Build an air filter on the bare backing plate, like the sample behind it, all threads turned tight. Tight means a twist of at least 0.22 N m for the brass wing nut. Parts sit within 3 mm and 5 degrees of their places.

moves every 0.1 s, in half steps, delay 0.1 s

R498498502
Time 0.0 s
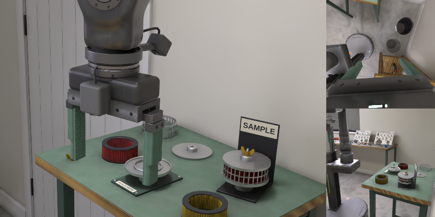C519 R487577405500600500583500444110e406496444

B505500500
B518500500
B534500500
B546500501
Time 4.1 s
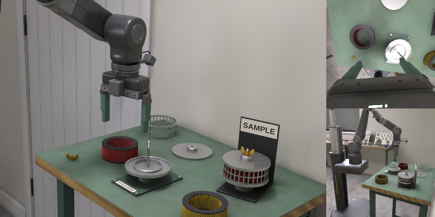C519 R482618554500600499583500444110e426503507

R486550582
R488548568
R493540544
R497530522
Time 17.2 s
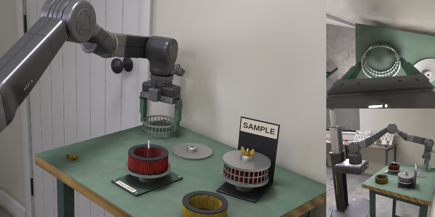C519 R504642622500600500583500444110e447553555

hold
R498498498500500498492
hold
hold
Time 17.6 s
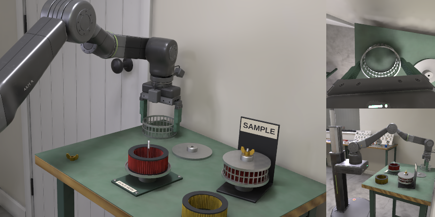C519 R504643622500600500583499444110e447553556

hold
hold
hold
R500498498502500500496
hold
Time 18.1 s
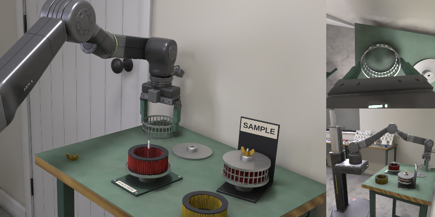C519 R504643622501600500583499444105e447553556

hold
hold
R498484492
R496466482
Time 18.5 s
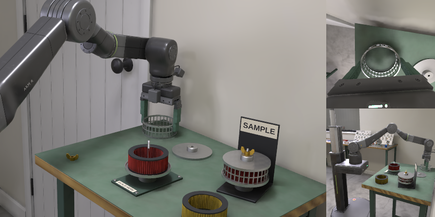C519 R504643622501600500583500444105e447553555

R495450454
R492442428
R490440412
R490446406
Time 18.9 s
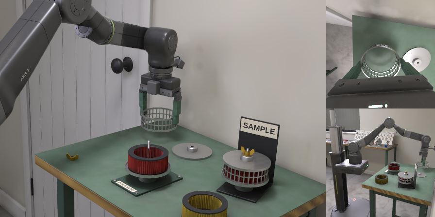C519 R503632611501600501583500444105e445541548

R492452404
R490452404498500502500
R488454402
R488458402
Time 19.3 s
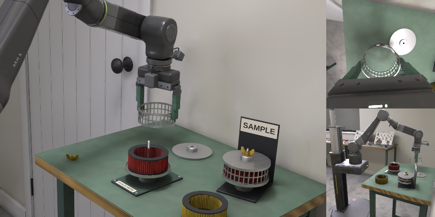C519 R502621590500600501583500444105e442524534

R490462400
R490464398
R490468398
R488474398
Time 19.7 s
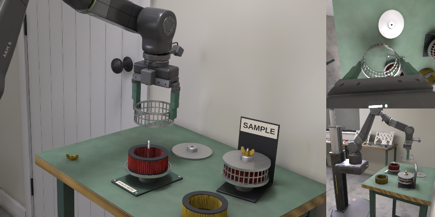C519 R500614568500600501583500444105e437512519

R488486396
R490496398
R492514414
R494530436
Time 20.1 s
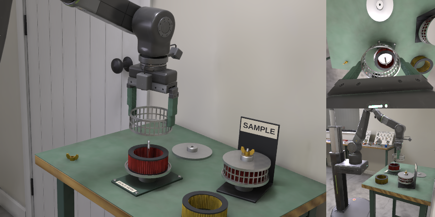C519 R498612546500600501583500444105e432504505

R495534462
R496528482
R496518494
R498508498
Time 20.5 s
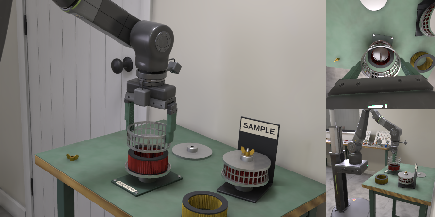C519 R497619539500600500583500444105e433504503

R498502500
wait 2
R498498498
R498500498
R498512498
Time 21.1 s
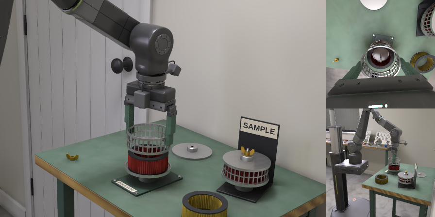C519 R497620539500600500583500444105e434504503

R498524498
R498532498
R498534500
R498534500
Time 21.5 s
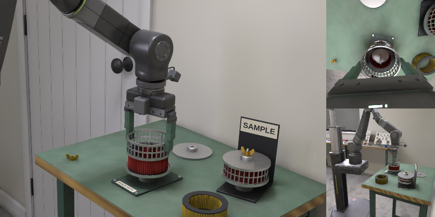C519 R497624539500600500583500444105e436505505

R498532498
R498528498
R498520498
R498510500
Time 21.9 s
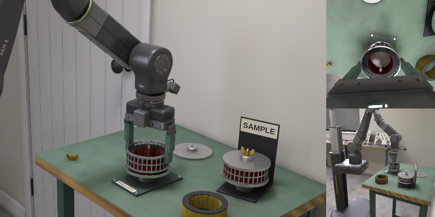C519 R497632539500600500583500444105e439508508

hold
hold
R498498498500500500510
hold
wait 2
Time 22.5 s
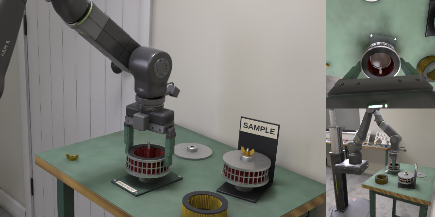C519 R497633539500600500583500444105e440508509

hold
hold
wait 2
R498482500
R500464500
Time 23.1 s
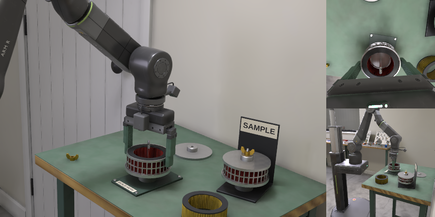C519 R497633539500600500583500444110e440508509

R502450506
R510452518500500500460
R529470547500500500460
R544494571500500500460
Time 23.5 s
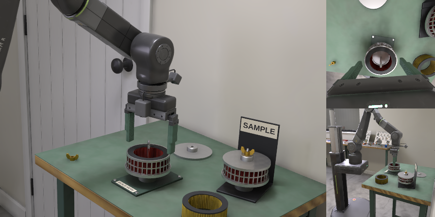C519 R499624541500600500583500444110e436506506

R554512585500500500460
R556520587500500500470
R554524585
R552528585502500498500
